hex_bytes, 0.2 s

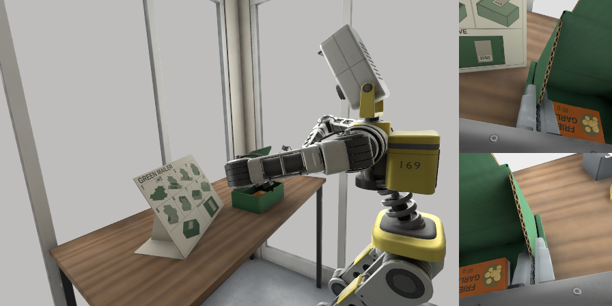R 204 317 1111, -64 54 54, 65 1 76, 2. L 67 318 948, -65 54 53, 63 -1 78, 2. Base. Camera 438, -1 17 99, 100 7 0

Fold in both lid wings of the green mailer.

800800800800800800FFA800800800800800800C35800800800
